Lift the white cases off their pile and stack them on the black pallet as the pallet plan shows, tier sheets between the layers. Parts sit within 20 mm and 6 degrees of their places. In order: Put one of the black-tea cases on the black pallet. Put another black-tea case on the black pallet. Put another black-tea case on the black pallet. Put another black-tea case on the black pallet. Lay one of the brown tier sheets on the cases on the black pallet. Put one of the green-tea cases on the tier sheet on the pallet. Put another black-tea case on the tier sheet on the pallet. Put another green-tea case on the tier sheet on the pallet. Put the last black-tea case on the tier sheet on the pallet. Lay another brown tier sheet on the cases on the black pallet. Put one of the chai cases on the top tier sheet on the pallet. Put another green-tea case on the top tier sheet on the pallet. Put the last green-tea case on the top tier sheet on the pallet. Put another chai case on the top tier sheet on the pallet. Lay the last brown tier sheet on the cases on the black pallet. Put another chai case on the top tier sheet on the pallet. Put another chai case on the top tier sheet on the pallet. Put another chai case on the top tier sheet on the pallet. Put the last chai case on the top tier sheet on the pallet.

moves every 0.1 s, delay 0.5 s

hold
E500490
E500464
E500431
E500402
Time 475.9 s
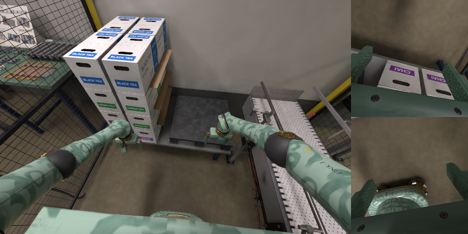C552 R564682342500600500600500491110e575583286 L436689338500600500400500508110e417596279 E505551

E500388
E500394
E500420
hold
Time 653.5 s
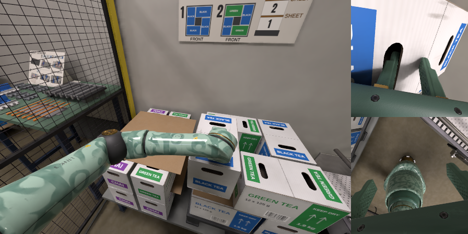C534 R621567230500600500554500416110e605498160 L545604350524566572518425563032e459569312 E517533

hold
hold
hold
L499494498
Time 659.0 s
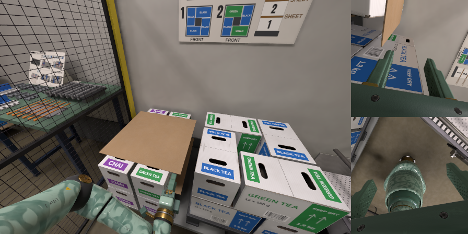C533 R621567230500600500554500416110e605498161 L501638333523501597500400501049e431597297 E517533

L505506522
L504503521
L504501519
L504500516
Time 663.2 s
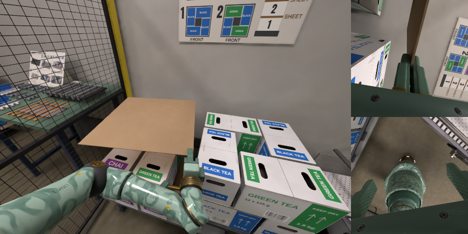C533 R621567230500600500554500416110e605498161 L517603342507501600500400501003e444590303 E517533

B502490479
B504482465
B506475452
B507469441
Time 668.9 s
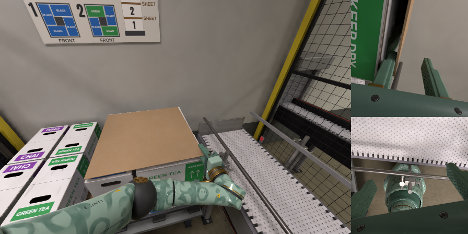C533 R621567230500600500554500416110e605498161 L530616356470510595497400509040e478592292 E517533

L503501487486500495500
L507499477490500497500
L509489471
L509478471e511507487
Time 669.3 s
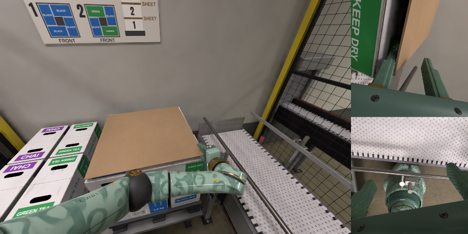C533 R621567230500600500553500416110e605498161 L530617357471536589488407534040e475590295 E517533

L501472482499501500500
L492469496497504501500
L479467509495508503500
L469467517494512504500
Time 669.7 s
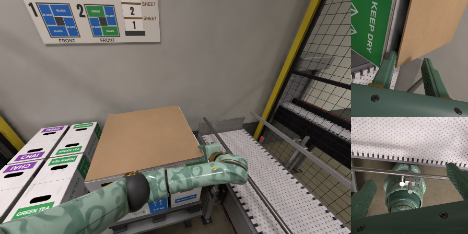C533 R621567230500600500554500416110e605498161 L532618351475556579482417553040e474592294 E517533

L462473522493514505500e460493524
L460481525492515505503
L459494525492516505500
L459506525492516505503
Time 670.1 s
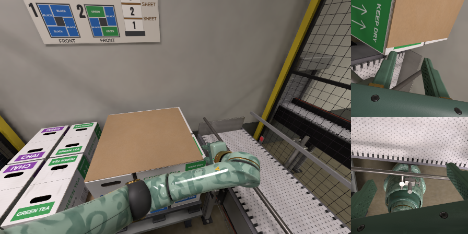C533 R621568230500600500554500416110e605498161 L532607344477559578484419557040e475594292 E517533

L461519523492515504500
L466526520492513504500
L474525514494510503500
L483519509496507502500
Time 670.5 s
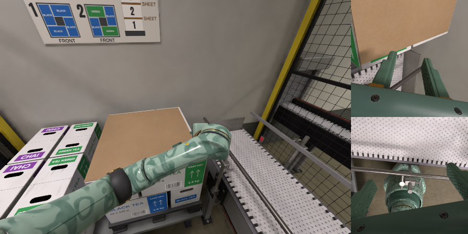C533 R621567230500600500554500416110e605498161 L518596352489566574502425567041e460592300 E517533

L492510504
hold
hold
hold
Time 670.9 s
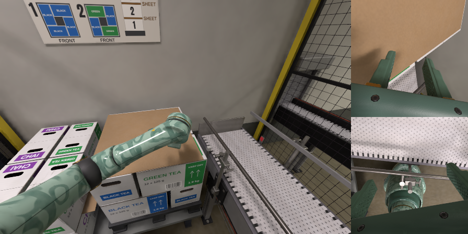C533 R622567230500600500554500416110e605498161 L502603362500574567522434572044e437587305 E517533

B500501502
B500504510
B499509522
B498515533
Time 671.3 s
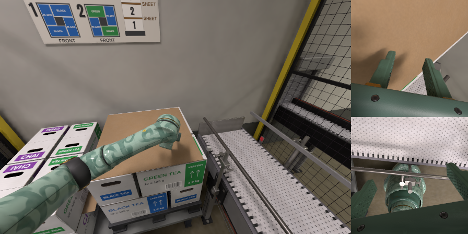C533 R621567230500600500554500416110e605498161 L497608365503576564527437573044e431587304 E517533

B497520544
B496524554
B495527562
B495531569
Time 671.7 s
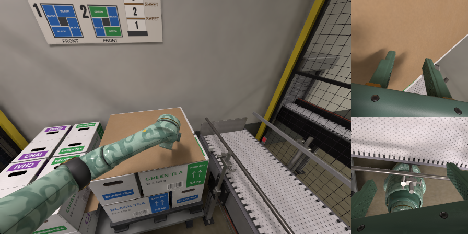C533 R621568230499600500554500416110e605498161 L497608365503576564527437573044e430587305 E517533

B495533574
B494535578
B494535580
B494535579
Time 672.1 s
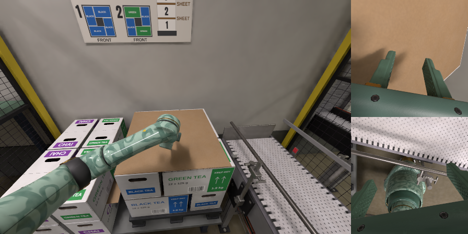C533 R621568230499600500554500416110e605498161 L497608365503576564527438573044e431587304 E517533

B494535577
B494533574
B495530569
B496527562
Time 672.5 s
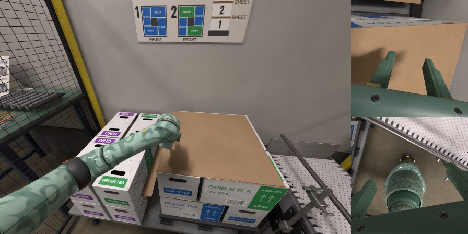C533 R621567230499600500554500416110e606498157 L497608365503577564527438573044e436587306 E517533

B496524553
B497520543
B498515532
B499509521
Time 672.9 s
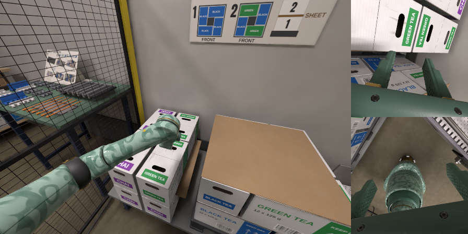C533 R622567230500600500553500416110e606498158 L497608364503577564527438573044e436587306 E517533

L501499499500500500500 B500504510
hold
hold
hold
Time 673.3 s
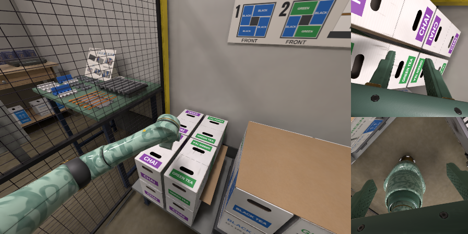C533 R622567230500600500553500416110e606498161 L497608365503577564527437573044e431587304 E517533

hold
L496506502499502500500
L491513505498504501500
L484524509497506502500
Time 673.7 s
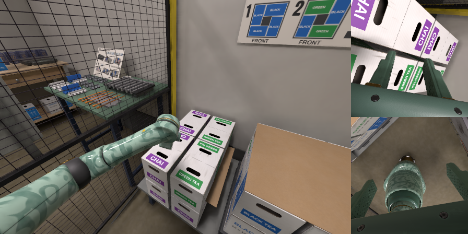C533 R621567230500600500554500416110e605498161 L497608364503577564527437573044e431587304 E517533

L481533511496508502500
L479540513496508502500
L479542513496508502500
L481540511496508502500
L485536511497507502500
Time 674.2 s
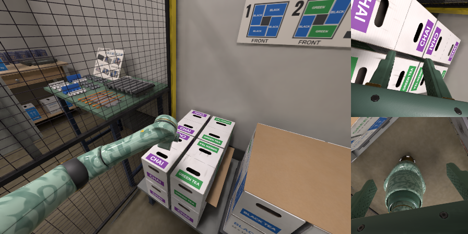C533 R621567230500600500554500416110e605498161 L495611366504577563529439573044e428587304 E517533

L491531512498504501500
L498525513
L503519512
L504514509
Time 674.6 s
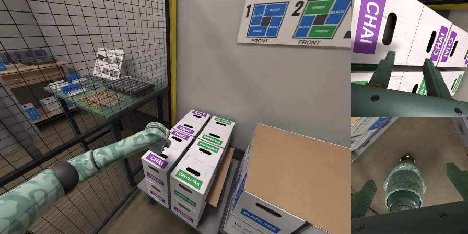C533 R621567230500600500554500416110e605498161 L487627371508581557540444573044e421588301 E517533

L502507505
hold
hold
hold
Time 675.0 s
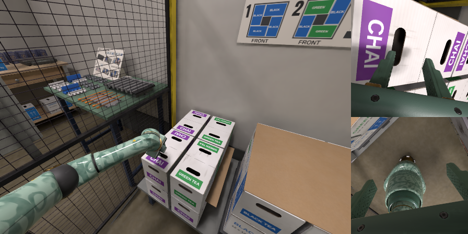C533 R621567230500600500554500416110e605498161 L483641376511584554545448572044e422589300 E517533

hold
hold
L499499500
hold
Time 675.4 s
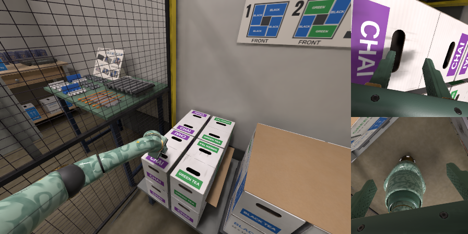C533 R621567230500600500554500416110e605498161 L484645379511584554545448572044e425590301 E517533

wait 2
L503503504
L505507507
L505510507501500500500
L504510507
L502510507
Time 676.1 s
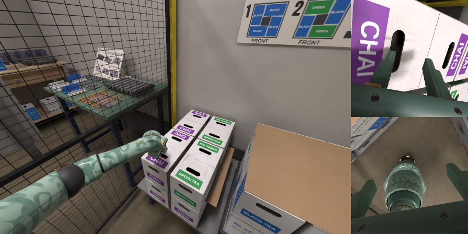C533 R621567230500600500554500416110e605498161 L484644379511583554545447572044e425590301 E517533

L502509507
L502509508
L503508509501500499500
L502508508503500498500
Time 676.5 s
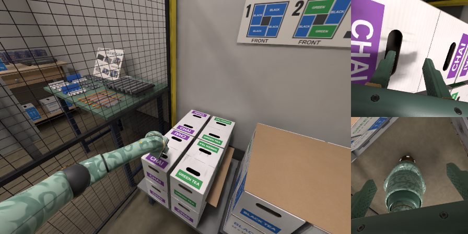C533 R621567230500600500554500416110e605498161 L485648382511583555545447572044e428591301 E517533

L502508507507500496500
L501506507511500493500
L500503505513500491496
L500500502513500492500
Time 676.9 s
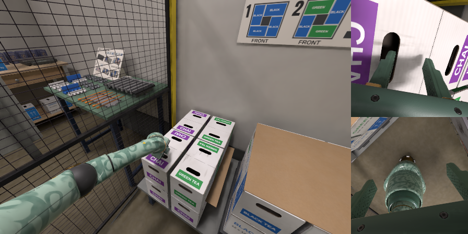C533 R621567230500600500554500416110e605498161 L486652385511583555545447572044e433591302 E517533

L501498501511500493496
L501499500506501496500
L501498500503501498496
hold
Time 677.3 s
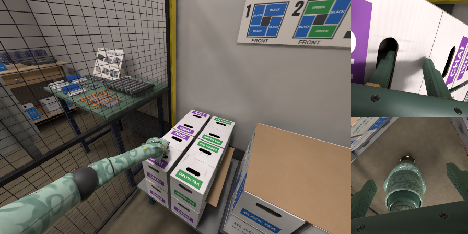C533 R621567230500600500554500416110e605498161 L487655388517575564541436565043e434593301 E517533

L501498501503500498496
hold
hold
L500490501
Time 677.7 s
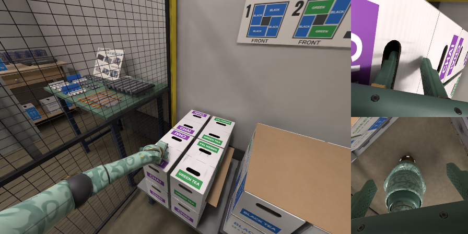C533 R621567230500600500553500416110e605498161 L487655388521567571536427558033e430596297 E517533

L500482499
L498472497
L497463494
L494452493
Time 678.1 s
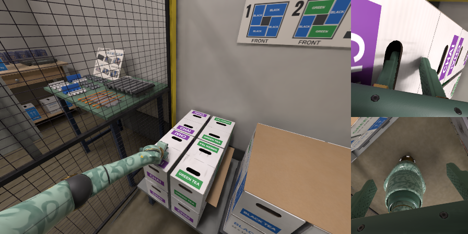C533 R621567230500600500554500416110e605498161 L487655388521567571536427557033e430596297 E517533

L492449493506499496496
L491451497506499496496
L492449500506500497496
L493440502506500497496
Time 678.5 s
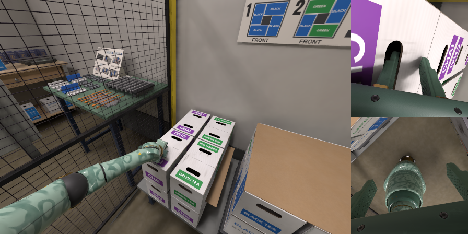C534 R621567230500600500553500416110e605498160 L486651386521570569538429560033e427595297 E517533

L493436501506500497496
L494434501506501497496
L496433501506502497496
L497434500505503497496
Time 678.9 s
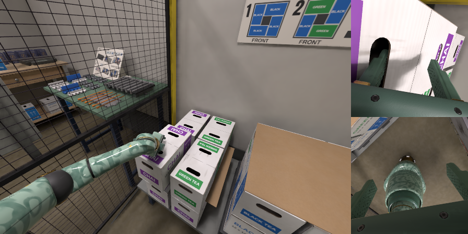C534 R622567230500600500553500416110e605498160 L483634383520569569537429560058e418591296 E517533

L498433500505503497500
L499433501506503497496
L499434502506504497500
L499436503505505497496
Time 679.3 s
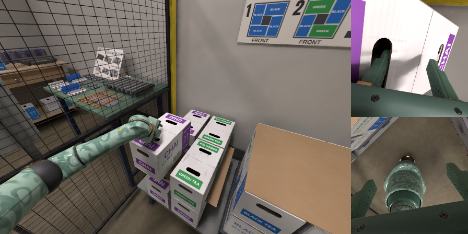C534 R621567230500600500553500416110e605498160 L480612383521569570538429559057e412584299 E517533

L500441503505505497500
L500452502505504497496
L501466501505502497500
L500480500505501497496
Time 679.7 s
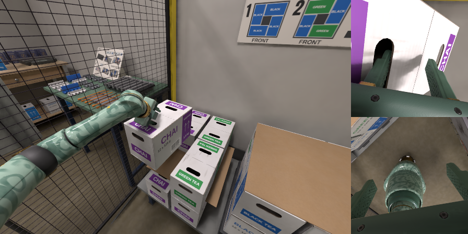C534 R621567230500600500554500416110e605498160 L479588383525569568541429557053e410574304 E517533

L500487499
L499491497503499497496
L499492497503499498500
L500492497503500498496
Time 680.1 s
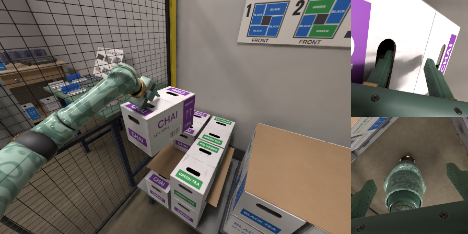C534 R621567230500600500554500416110e605498160 L479570385530568566544428554049e411565308 E517533

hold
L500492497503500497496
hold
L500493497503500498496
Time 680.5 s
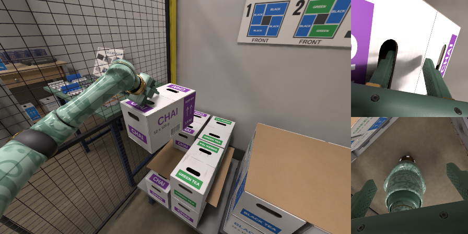C534 R621567230500600500554500416110e605498160 L479567385531567567544427553044e412563308 E517533

hold
L500493497503500498496
hold
L499493497502500497496
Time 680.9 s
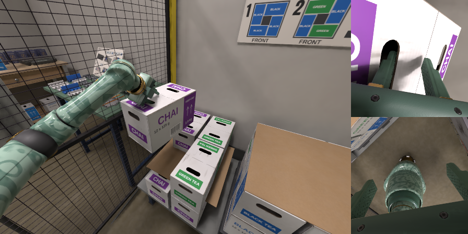C534 R621567230500600500554500416110e605498160 L479567385531567567544427552040e412563308 E517533

hold
L500493498503500498496
B501499498
B502499495
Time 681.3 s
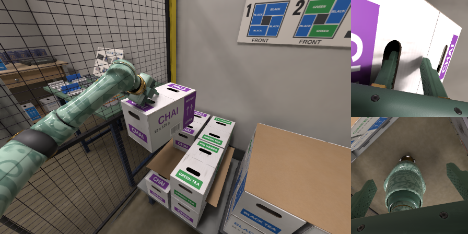C534 R621567230500600500554500416110e605498160 L479567385531567568544427552036e412563308 E517533

B504498492
L500492497503500497496 B505497490
B506496488
B506496486
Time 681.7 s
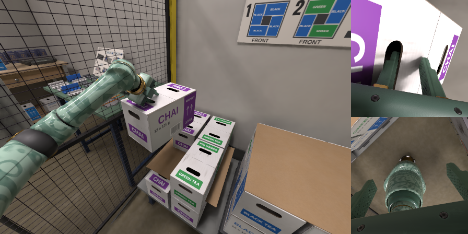C534 R622567230500600500554500416110e605498160 L479567386531567567544427552033e412563308 E517533

B507495484
B507495483
B508495483
L500493497 B508495483
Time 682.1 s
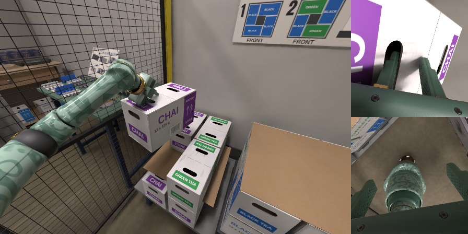C534 R622567230500600500554500416110e605498160 L479567386531567567544427552032e412563308 E517533

B507495484
B507495484
B507495485
B506496487
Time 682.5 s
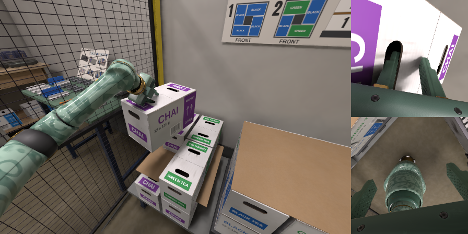C534 R621567230500600500554500416110e605498161 L479567385531567567544427552032e410563307 E517533

B505497489
B504498491
B503498493
hold
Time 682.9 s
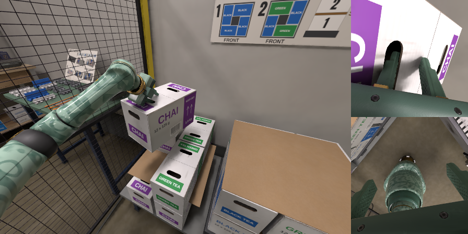C534 R622567230500600500554500416110e605498161 L479567385531567567544427552032e411563307 E517533

B501499498
B503498494
B506496487
B510494478
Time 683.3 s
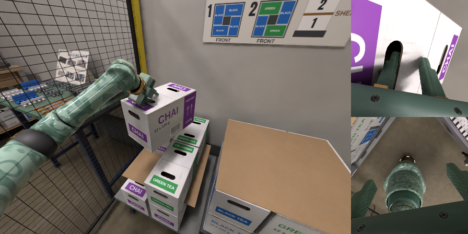C534 R621567230500600500554500416110e605498160 L479567385531567567544427552032e412563308 E517533

B513491470
B516488463
B519486456
B522485450
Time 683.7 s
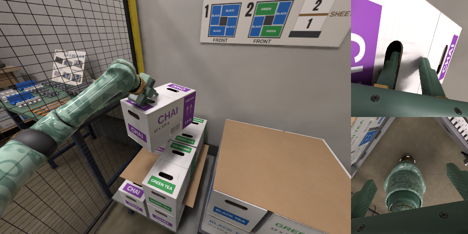C534 R622567230500600500553500416110e606498161 L479567385530568567545428553032e411563308 E517533

B524483446
B526481443
B527481440
B527481439
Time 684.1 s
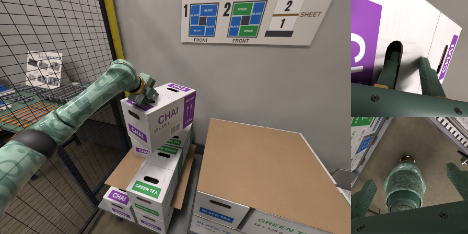C534 R622567230500600500553500416110e605498161 L479567385531567567544427553032e409563306 E517533

B526481440
B526481441
B525482444
B523483448
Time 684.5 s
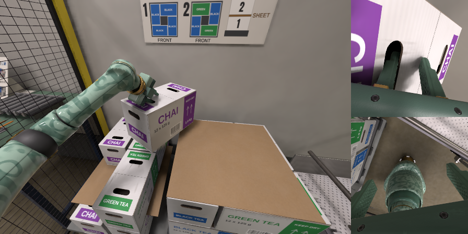C534 R622567230500600500553500416110e605498162 L479567385531567567544427553032e408563305 E517533

B520485453
B518487459
B515490466
B512492474
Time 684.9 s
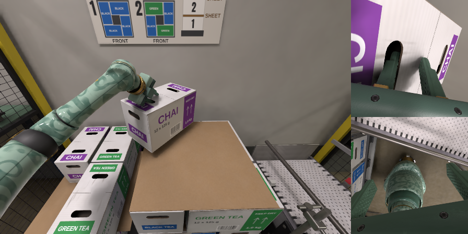C534 R622567230500600500553500416110e605498162 L479567385531567567545427553032e408563305 E517533

B508494483
B504497491
hold
hold
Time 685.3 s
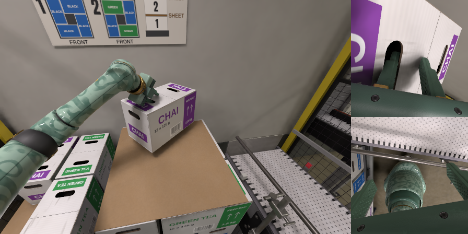C534 R621567230500600500554500416110e605498161 L479567385531567567544427553032e409563306 E517533

hold
hold
hold
hold
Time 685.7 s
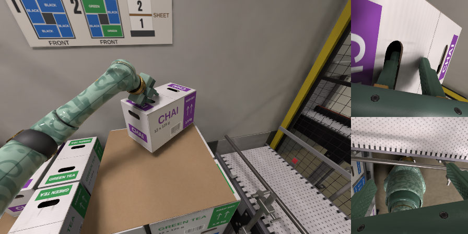C534 R621567230499600500554500416110e605498160 L479567385531567567544427552032e411563308 E517533

hold
hold
hold
L501490499500502500500
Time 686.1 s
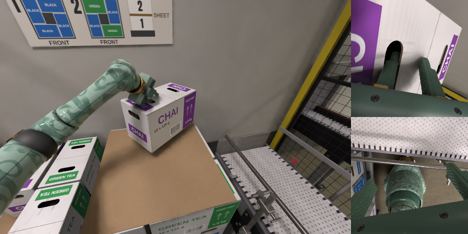C534 R621567230500600500554500416110e605498160 L479567385531567567544427552032e411563308 E517533

L502482501500505500500
L505474505502510498500
L507471508505514496500
L507477508504516497500
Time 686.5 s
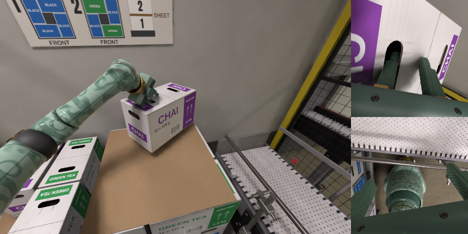C534 R621567230500600500554500416110e605498160 L479567385531567567544427552032e412563308 E517533

L507488509502515498500
L509499510501516497500
L509506510502516497500
L508511510502516497500
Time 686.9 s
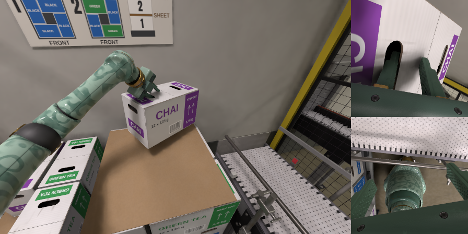C534 R621567230500600500554500416110e605498160 L481562388538570561552429548032e414560310 E517533

L507513509501515498500
L506512505500511497500
L504508502501506497500
L501501500
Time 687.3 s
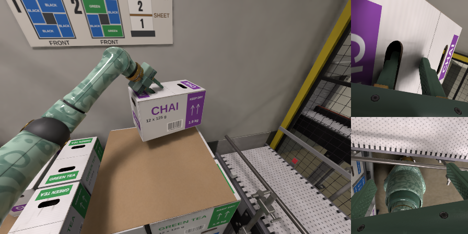C534 R621567230500600500554500416110e605498160 L484561393555569547562429532032e419558312 E517533

hold
L500492497
hold
L500493497501500495500
